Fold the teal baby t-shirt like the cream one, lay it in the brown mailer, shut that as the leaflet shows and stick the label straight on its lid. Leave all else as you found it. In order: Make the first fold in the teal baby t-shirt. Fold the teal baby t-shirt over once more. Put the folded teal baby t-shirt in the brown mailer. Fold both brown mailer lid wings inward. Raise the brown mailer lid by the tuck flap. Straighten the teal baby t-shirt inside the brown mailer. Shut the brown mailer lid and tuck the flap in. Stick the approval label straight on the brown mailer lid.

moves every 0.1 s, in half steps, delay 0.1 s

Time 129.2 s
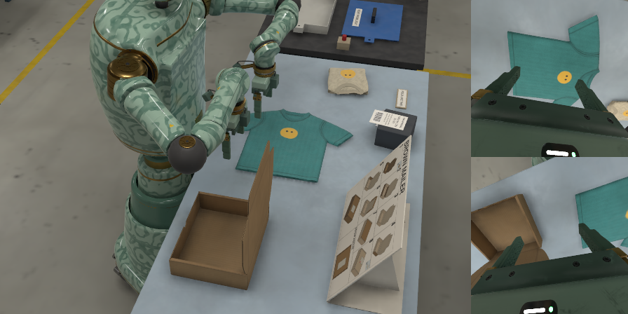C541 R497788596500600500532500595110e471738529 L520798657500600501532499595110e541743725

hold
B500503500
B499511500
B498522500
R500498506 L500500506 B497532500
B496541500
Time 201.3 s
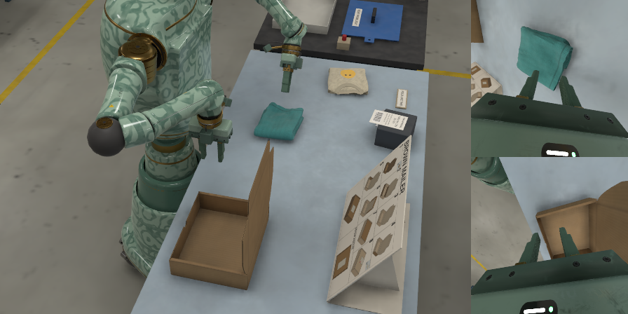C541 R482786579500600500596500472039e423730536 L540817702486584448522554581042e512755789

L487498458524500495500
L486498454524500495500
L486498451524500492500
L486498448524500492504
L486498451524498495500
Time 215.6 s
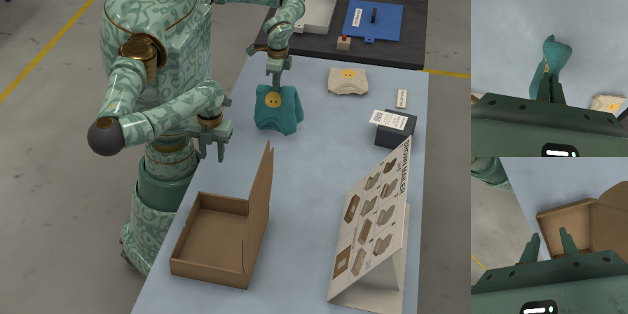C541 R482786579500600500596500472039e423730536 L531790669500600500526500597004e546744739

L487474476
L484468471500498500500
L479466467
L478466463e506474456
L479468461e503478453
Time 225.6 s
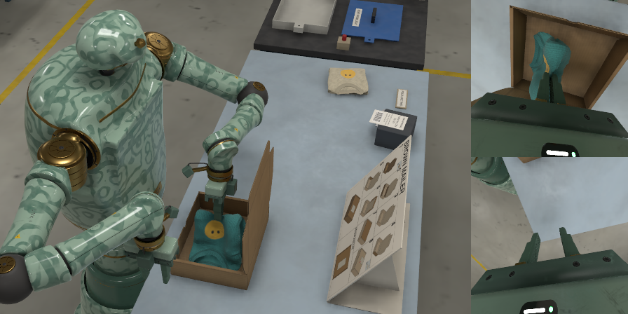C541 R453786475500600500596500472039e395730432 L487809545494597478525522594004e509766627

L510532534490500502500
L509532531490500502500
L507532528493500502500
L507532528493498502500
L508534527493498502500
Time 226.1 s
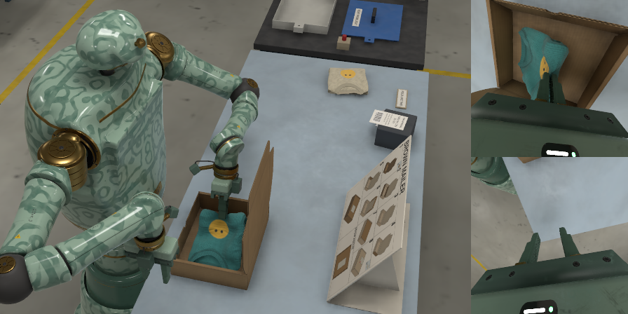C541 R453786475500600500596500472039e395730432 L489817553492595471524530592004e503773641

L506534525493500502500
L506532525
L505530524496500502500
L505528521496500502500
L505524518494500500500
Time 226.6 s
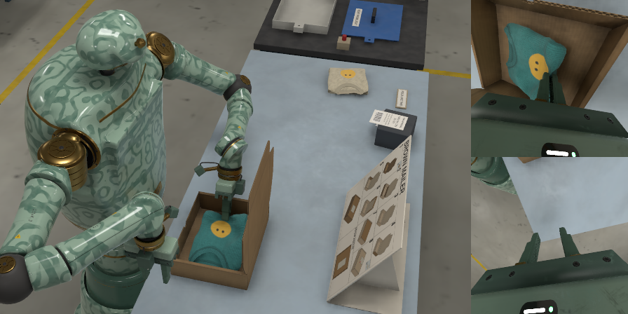C541 R453786475500600500596500472039e395730432 L491826560491593466523535591004e497776651

L502516513
L502510507
L500504503
hold
hold
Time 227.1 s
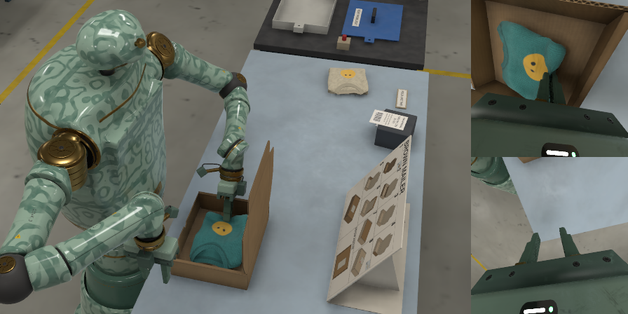C541 R453786475500600500596500472039e395730432 L492830562491593464523537590004e496776654

L500500500
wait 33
L500498500
L499492499
L497484494
L497474489
L494466483
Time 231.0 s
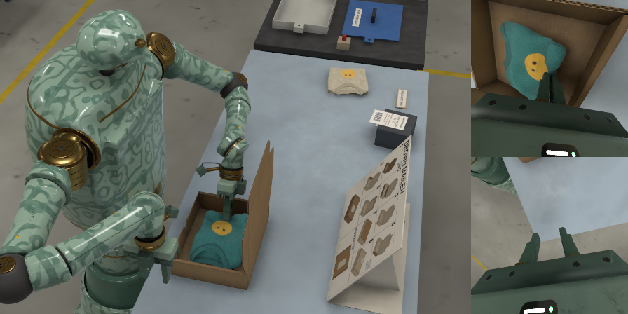C541 R453786475500600500596500472039e395730432 L491826561491593464523537590004e497775652

L494458480
L494454478499500501500
L494454475
L494458475
L492460473
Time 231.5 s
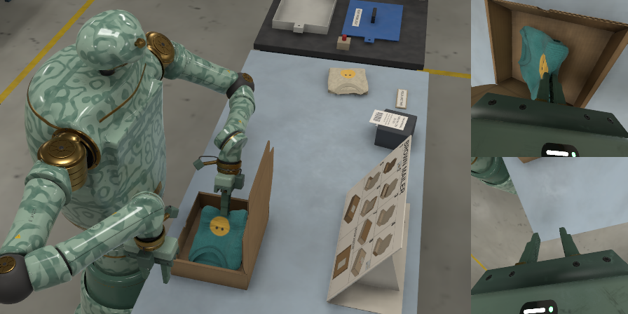C541 R453786475500600500596500472039e395730432 L490815555491593464523538590004e502772646

L491462472e517492464
L489462468e517492458
L490462464e517488456
L490462464
L489464462
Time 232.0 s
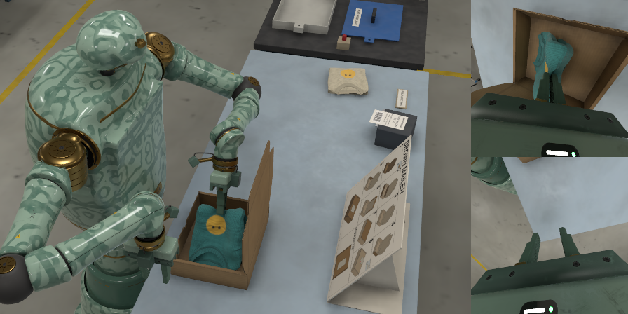C541 R453786475500600500596500472039e395730432 L487805546491593464523538590004e507769635

L489466465
L491466469
L491466472
L492466473
L492466473
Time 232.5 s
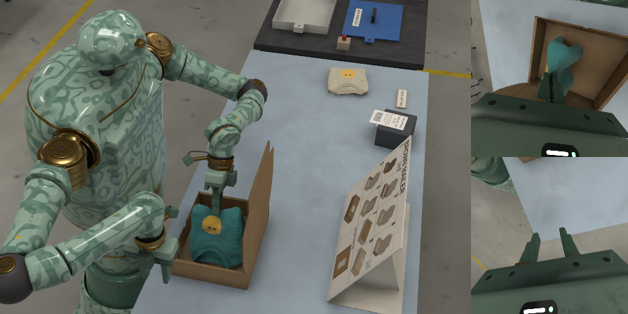C541 R453786475500600500596500472039e395730432 L485796537491593464523537590004e511763624

L492466473
L492466473
L492468476
L494470480
L494476483
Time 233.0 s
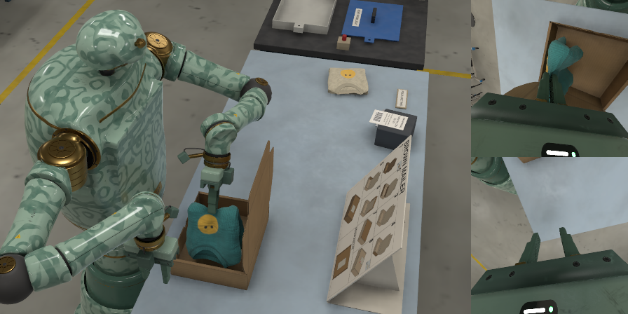C541 R453786475500600500596500472039e395730432 L483788531491593464523537590004e513756615

L497482489e501494484
L497488492
hold
hold
hold
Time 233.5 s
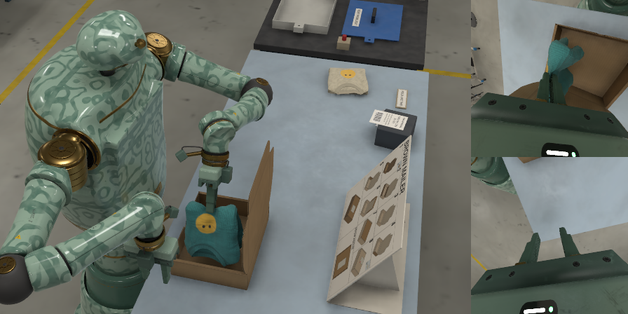C541 R453786475500600500596500472039e395730432 L483786529491593464523537590004e514755613

hold
hold
L501500501
hold
hold
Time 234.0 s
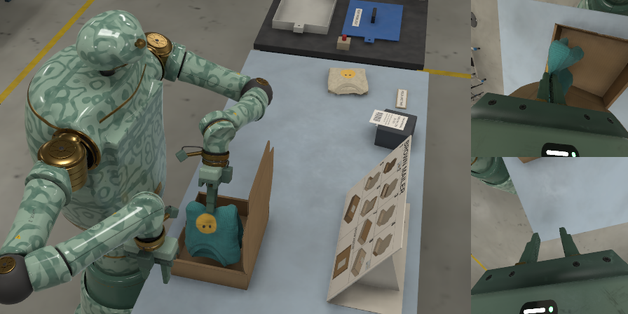C541 R453786475500600500596500472039e395730432 L483786529491593464523538590004e514755613

L499498501
hold
hold
hold
hold
L499494499499500501500
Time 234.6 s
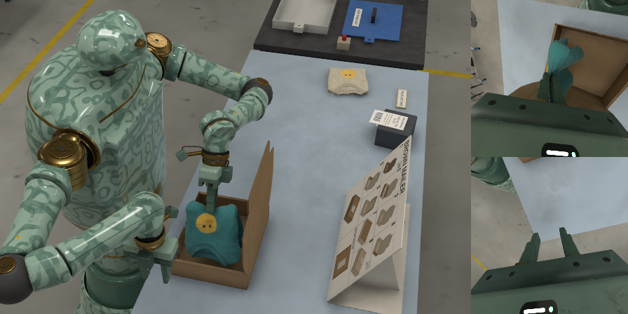C541 R453786475500600500596500472039e395730432 L483786529491593464523538590004e514755613

L497488494
L497480489496500502500
L495474485493500502500
L492470482490500502500
L492472479490500502500
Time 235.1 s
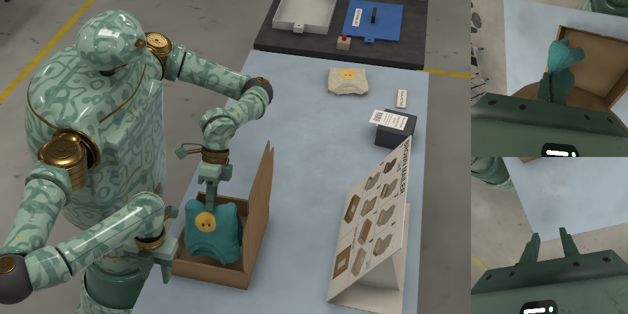C541 R453786475500600500596500472039e395730432 L482781526490591460523541588004e514753611

L492476479492500503500
L492484476492500503500
L492490471490500502500
L489496465490500502500e485522478
L487498458489500503500
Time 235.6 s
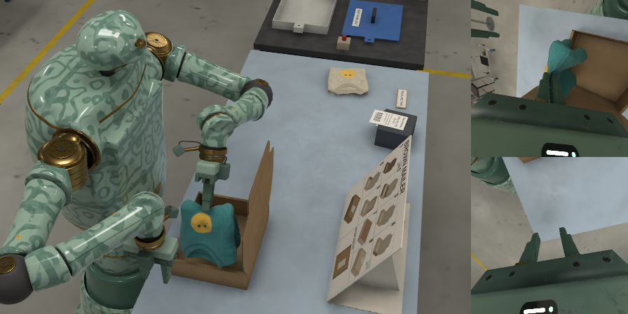C541 R453786475500600500596500472039e395730432 L480777519488587453522549585004e512754606

L486500454489500503500
L486502454490500502500
L489502456490500502500
L490502464493500502500
L492502473494500500500
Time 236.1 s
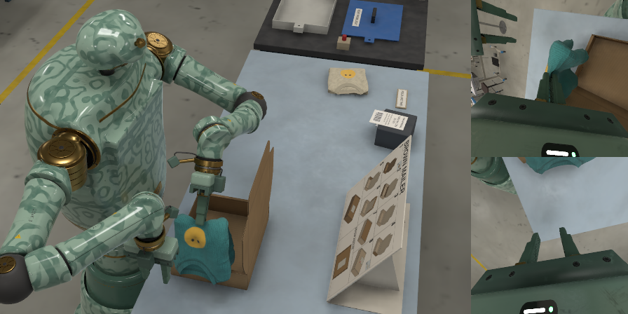C541 R453786475500600500596500472039e395730432 L477777507485583446521556580004e508759599

L494506483
L495512490
L497518494
L498524496
L500526497
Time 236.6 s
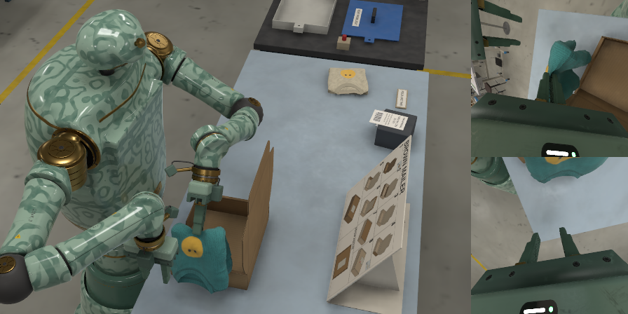C541 R453786475500600500596500472039e395730432 L476781503486582445521557579004e506762597

L500526497e487526502
L499524499
L499522499
L502516504
L502514510
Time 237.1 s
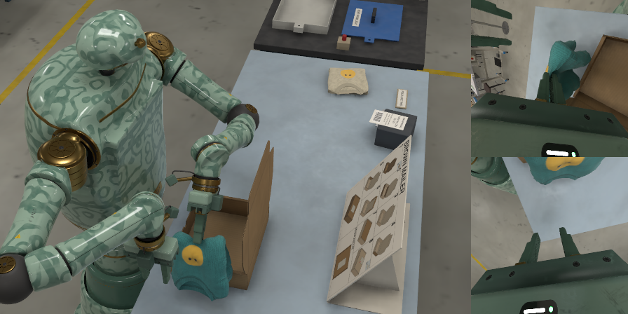C541 R453786475500600500596500472039e395730432 L476787502485582445521557579004e504767598

L503512520
L506510525
L508508532
L510508536
L510508539
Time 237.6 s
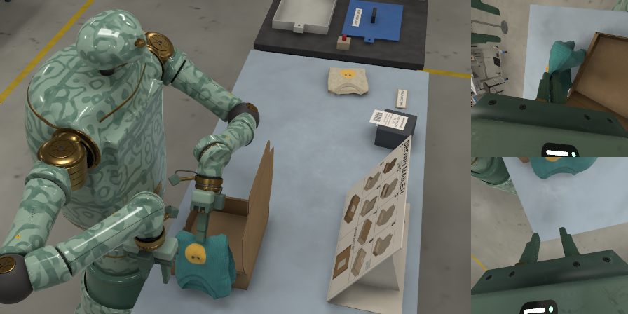C541 R453786475500600500596500472039e395730432 L478790509486582444521557579004e505769606

L510508539
L510510539
L508512538
L508514538
L510516539
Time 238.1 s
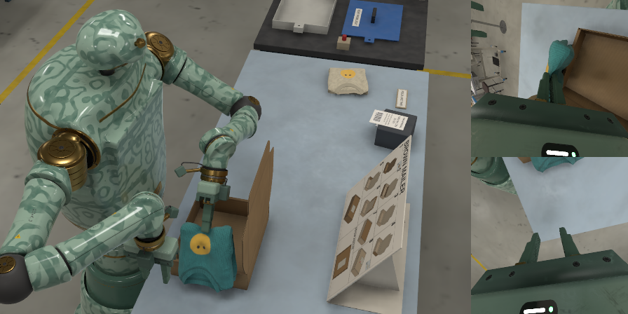C541 R453786475500600500596500472039e395730432 L480793519485582444521557579004e506771617

L513520542503500500500
L511522544
L510522542504500498500
L510518536504500498500e493510534
L507514528e494508524
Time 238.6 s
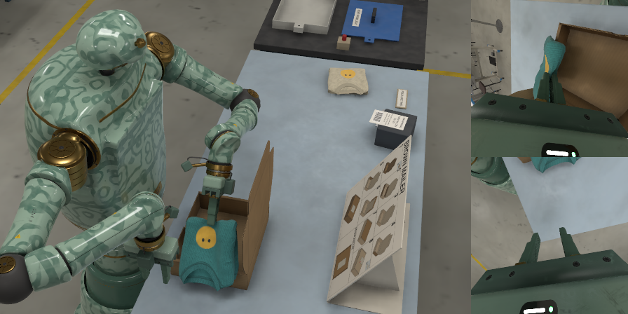C541 R453786475500600500596500472039e395730432 L483799530486583446521555580004e505773628

L505510518
hold
L500500503
hold
hold
hold
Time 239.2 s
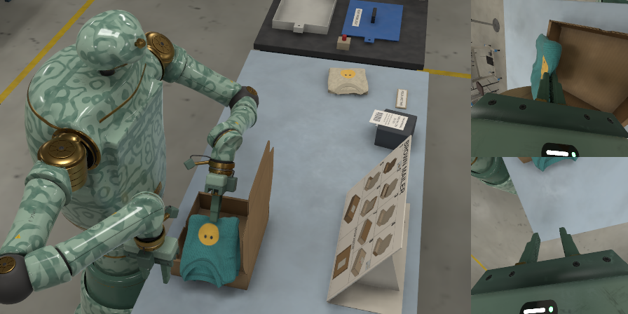C541 R453786475500600500596500472039e395730432 L484800533486584447521555581004e504774631

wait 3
L502502504501500499500
L502508510
L503514517503500500500
L505518521
L508520527503500500500
L509524531
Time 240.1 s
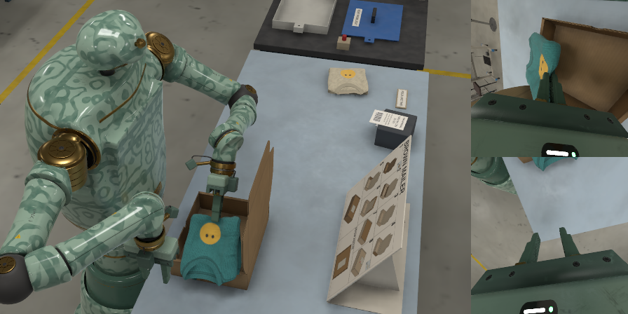C541 R453786475500600500596500472039e395730432 L485804538486585449522553582004e503775635

L508526532504498498500
L508528532504498498500
L509526531504500498500
L508524529504500498500
L506520525504500498500
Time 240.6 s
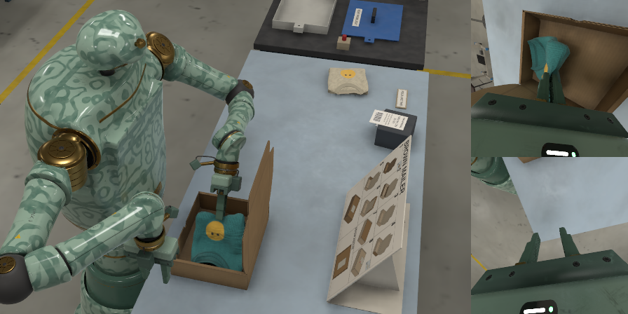C541 R453786475500600500596500472039e395730432 L488811546488587452521550584004e501776644

L504518523504500498500
L505518521504500498500
L505518521504500498500
L505518521506500500500
L505518521506500500500
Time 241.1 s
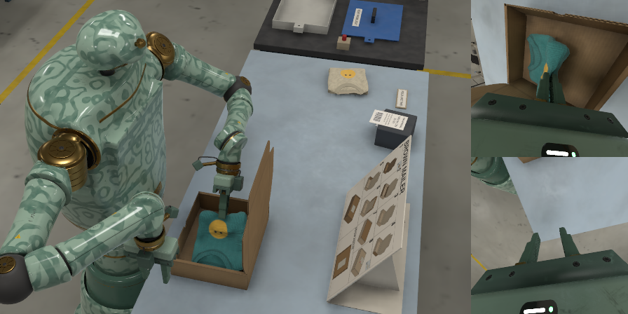C541 R453786475500600500596500472039e395730432 L489816552488589455522546586004e499776648

L506516520504500498500
L506516520506500497500
L505518518
L503518517506500500500
L503518517506500500500
